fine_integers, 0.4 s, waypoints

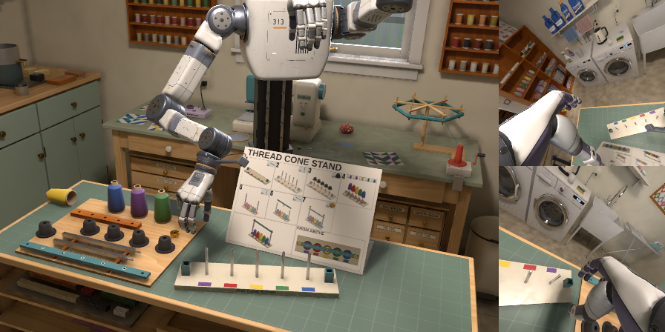R 553 -342 150, 1 0 -100, 76 -65 1, 56, tips 15 12 125, 24 82 125, 6 83 126, -10 40 66, -22 39 60. L 557 -96 634, 0 0 -100, -100 0 0, 96, tips 15 12 123, 21 -106 124, 4 -106 125, -13 -107 122, -28 -104 102. Base. Camera 1739 -423 840, -90 16 -40, 17 99 2
55337,-34198,15050,28447,13153,101,5558,1522,1196,12470,2353,8207,12544,602,8301,12557,-990,4015,6648,-2165,3856,5972,55741,-9555,63419,22204,-22193,13,9600,1508,1198,12309,2108,-10569,12422,399,-10623,12529,-1253,-10686,12156,-2813,-10441,10220,0,0,0

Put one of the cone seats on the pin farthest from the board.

48134,-40751,12736,28480,13168,59,4647,1523,1844,12370,2353,7717,12541,600,7750,12461,-990,4015,6548,-2144,3882,5848,55758,-9583,63432,22214,-22198,4,9600,1508,1198,12309,2108,-10569,12422,399,-10623,12529,-1252,-10686,12156,-2813,-10441,10220,2,8,-1
